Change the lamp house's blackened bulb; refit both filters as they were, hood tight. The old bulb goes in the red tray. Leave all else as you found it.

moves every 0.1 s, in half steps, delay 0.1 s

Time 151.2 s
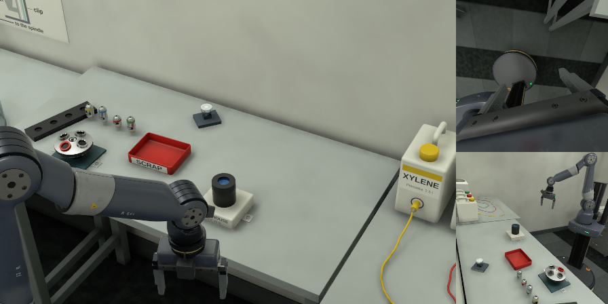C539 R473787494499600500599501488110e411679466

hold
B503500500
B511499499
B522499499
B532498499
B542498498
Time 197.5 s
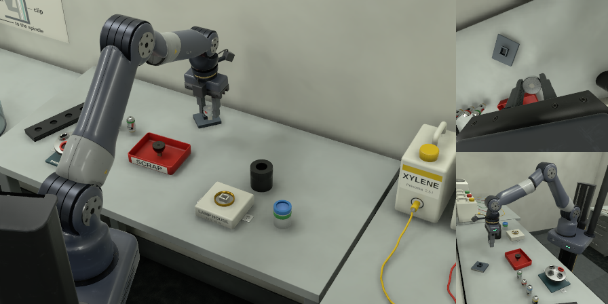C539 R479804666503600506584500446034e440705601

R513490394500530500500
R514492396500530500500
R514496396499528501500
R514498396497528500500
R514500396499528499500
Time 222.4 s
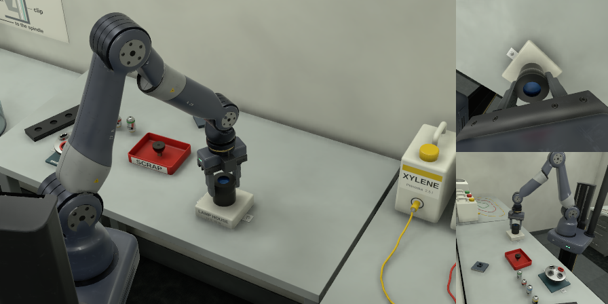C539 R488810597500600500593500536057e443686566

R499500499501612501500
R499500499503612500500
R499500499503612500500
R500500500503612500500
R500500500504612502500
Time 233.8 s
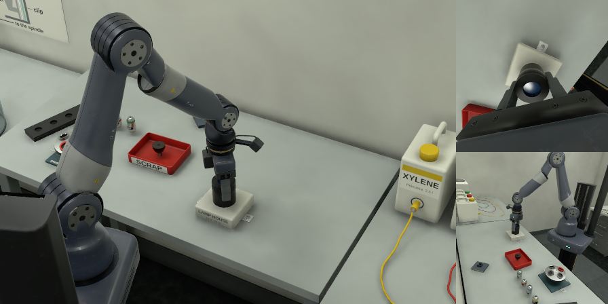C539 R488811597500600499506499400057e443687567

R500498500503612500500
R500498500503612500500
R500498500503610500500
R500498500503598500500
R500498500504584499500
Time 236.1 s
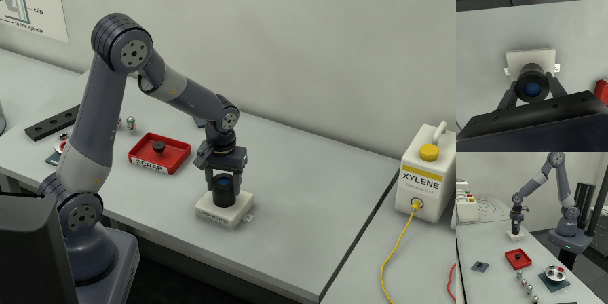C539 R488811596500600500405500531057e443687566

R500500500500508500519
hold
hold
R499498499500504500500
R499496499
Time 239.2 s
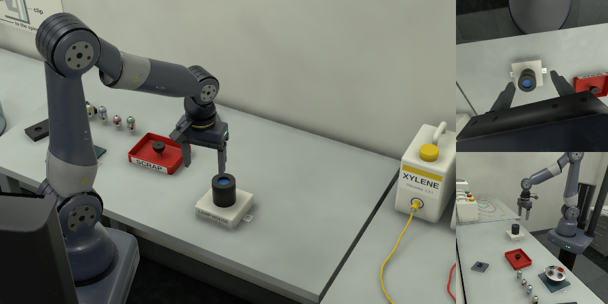C539 R477787589500600500407500536076e421678551

done
